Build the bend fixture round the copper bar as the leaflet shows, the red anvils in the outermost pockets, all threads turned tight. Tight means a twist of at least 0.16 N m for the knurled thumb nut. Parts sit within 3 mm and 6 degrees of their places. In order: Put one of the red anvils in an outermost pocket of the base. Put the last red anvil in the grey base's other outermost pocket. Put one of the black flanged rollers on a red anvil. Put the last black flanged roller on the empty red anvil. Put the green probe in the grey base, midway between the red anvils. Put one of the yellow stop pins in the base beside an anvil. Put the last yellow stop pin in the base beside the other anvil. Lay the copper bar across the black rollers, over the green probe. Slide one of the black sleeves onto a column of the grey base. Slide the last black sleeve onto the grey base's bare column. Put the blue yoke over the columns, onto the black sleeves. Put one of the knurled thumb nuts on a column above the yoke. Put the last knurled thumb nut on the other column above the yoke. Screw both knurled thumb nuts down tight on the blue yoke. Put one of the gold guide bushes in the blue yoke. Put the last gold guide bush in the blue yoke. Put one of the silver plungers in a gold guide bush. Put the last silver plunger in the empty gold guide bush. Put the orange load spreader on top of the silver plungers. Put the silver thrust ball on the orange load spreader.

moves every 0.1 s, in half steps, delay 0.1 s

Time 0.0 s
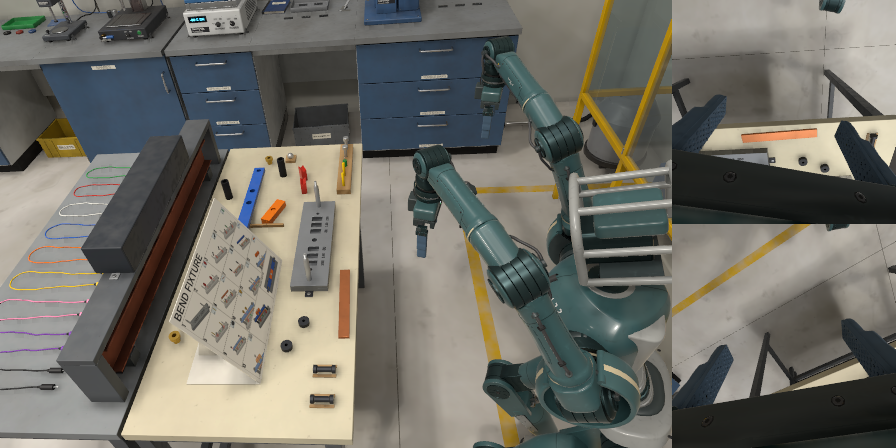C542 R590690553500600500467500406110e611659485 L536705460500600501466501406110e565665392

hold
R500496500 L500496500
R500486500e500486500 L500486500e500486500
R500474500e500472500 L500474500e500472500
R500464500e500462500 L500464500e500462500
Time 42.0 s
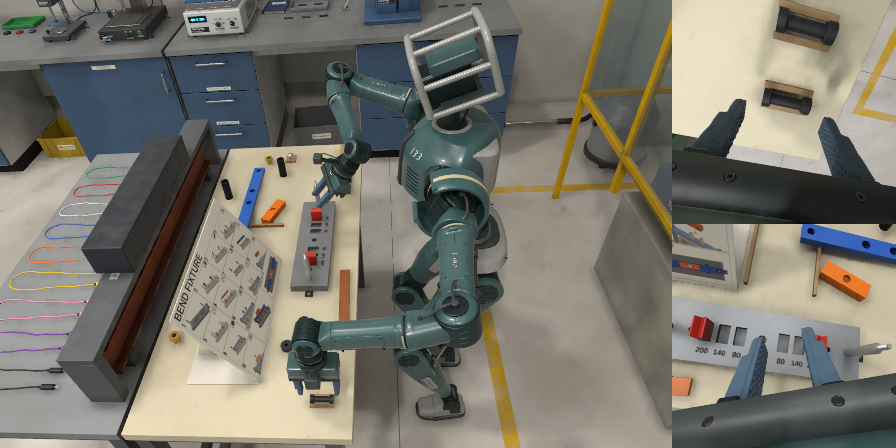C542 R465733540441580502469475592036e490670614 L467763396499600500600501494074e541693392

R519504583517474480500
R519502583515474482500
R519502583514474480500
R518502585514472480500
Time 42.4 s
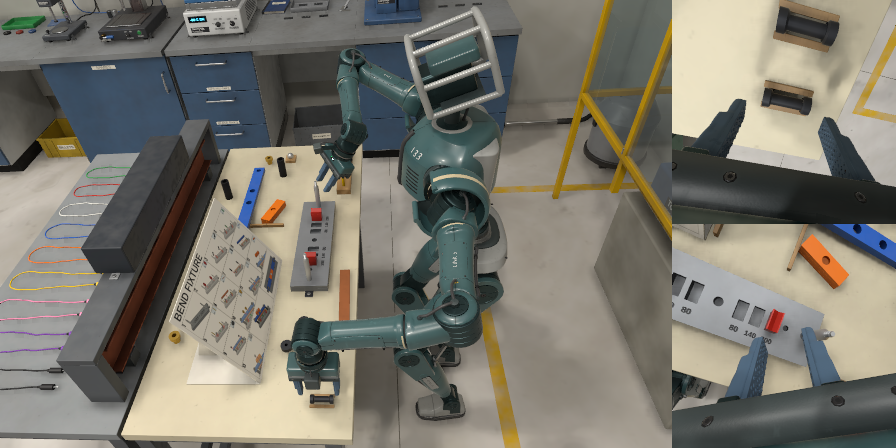C542 R469734559452588501448471580036e503672634 L467763396499600500600501494074e541693392

R518502585514472480500e576510574
R519502583511472481500e580514567
R519502583510470482500e582524561
R519502583510470482500e578526550
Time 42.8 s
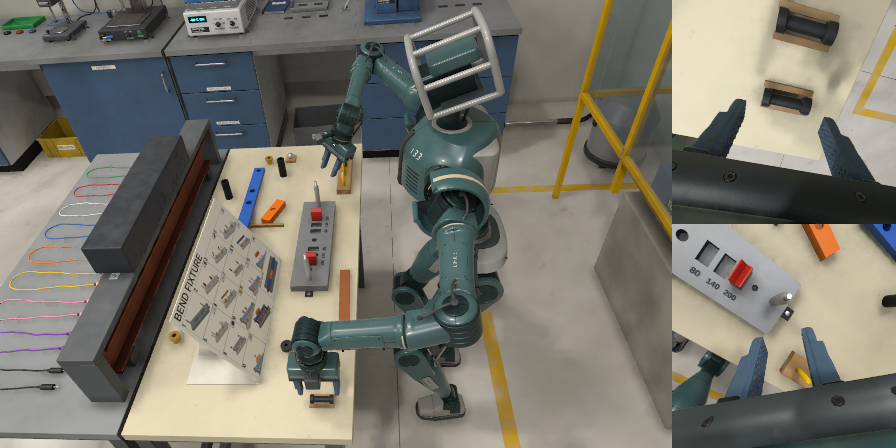C542 R473734578465594500428473564036e521676650 L467763396499600500600501494074e541693392

R519502583510470482500e575528542
R519502583508470481500e571528533
R519502583507468482500e568524525
R518500585507468482500e561524520
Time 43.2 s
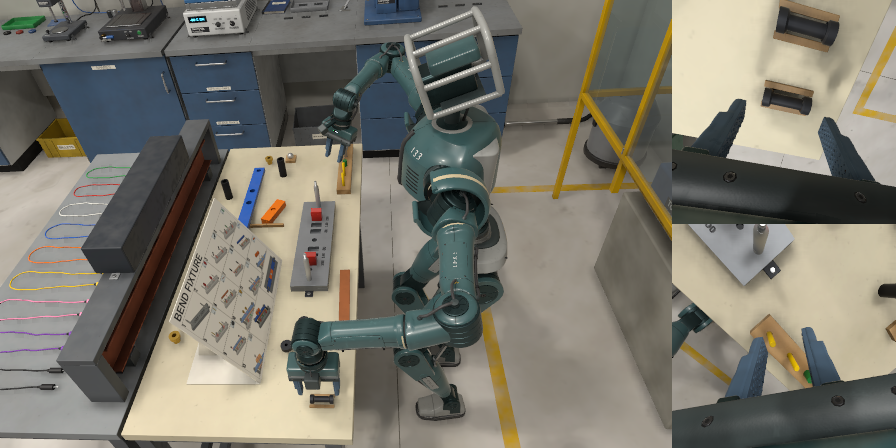C542 R477735597478597500413480545036e537682658 L467763396499600500600501494074e541693392

R519502583505468481500
R519506583503468481500
R519520583501468483500
R517538579503470484500
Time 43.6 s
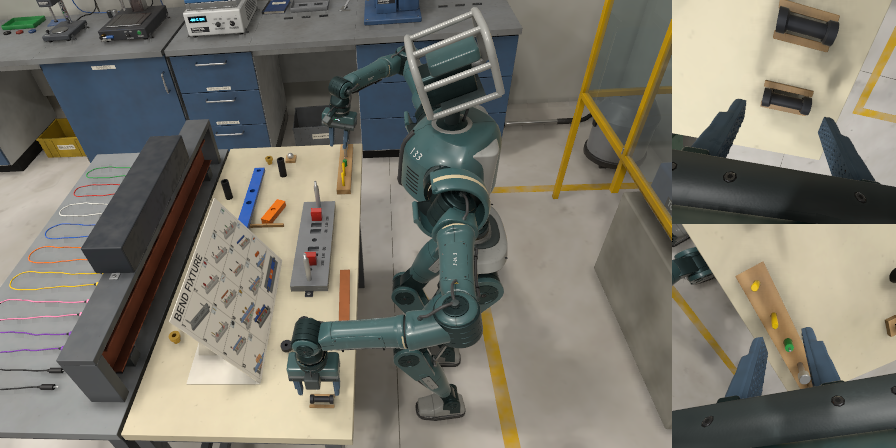C542 R481736616491600498403491522036e549688661 L467763396499600500600501494074e541693392

R514562561503478487500
R509578539502486491500
R505566519501492496500
R502544507
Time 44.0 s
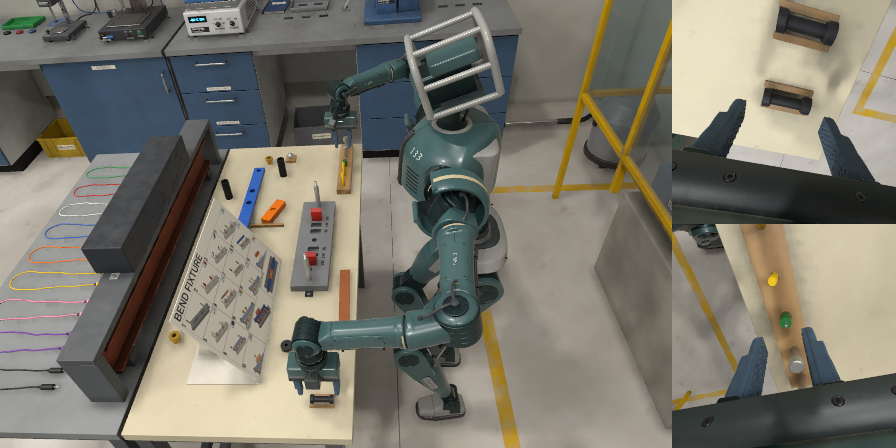C542 R484750627500600499400500507036e552691661 L467763396499600500600501494074e541693392

R500520500
R498506499
hold
hold
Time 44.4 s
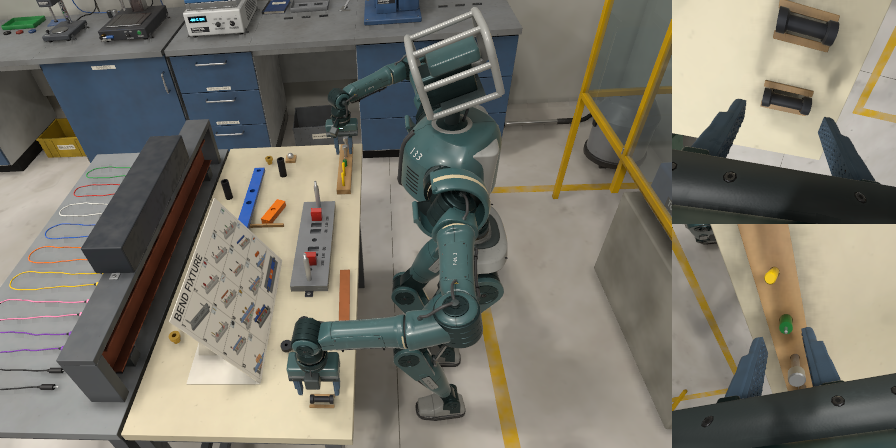C542 R484754628500600499400500506036e552691661 L467763396499600500600501494074e541693392

L502510501
L503520500
L504536501
L504546501
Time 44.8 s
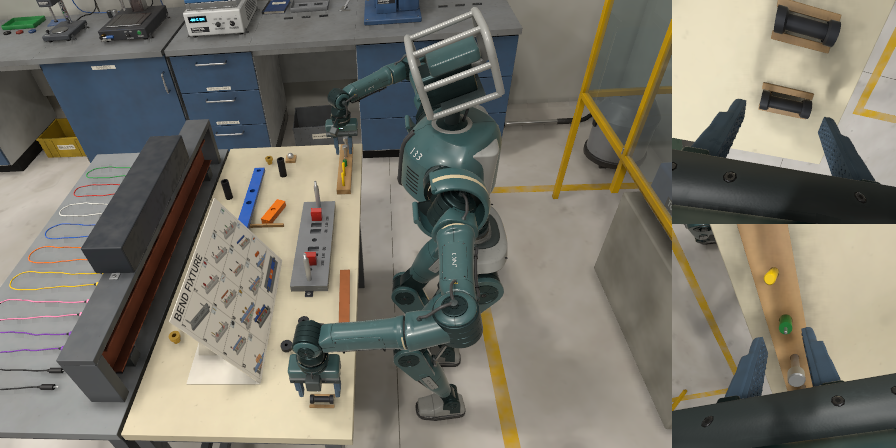C542 R484754628499600499400500506036e552691661 L468767396499600500600501494074e541693392

L502540501
L500526500
L500512500
hold
